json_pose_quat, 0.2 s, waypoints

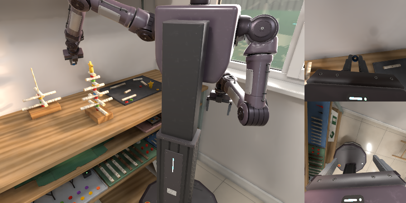R 307 -105 23, 0 0 -100, 0 -100 0, 110. L 140 824 256, 37 56 -74, 83 -56 0, 19. Base. Camera -751 -184 611, 80 39 -47, 43 -90 -1
{"right": {"position": [0.307, -0.105, 0.023], "rotation": [0.001, 1.000, 0.000, -0.001], "gripper": 0.110}, "left": {"position": [0.140, 0.824, 0.256], "rotation": [0.172, -0.823, -0.439, -0.318], "gripper": 0.019}, "base": [0.000, 0.000, 0.000]}

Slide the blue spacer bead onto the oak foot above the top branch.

{"right": {"position": [0.308, -0.105, 0.023], "rotation": [0.000, 1.000, 0.000, -0.001]}, "left": {"position": [0.051, 0.864, 0.286], "rotation": [0.199, -0.777, -0.516, -0.300], "gripper": 0.000}, "base": [0.000, 0.000, 0.001]}
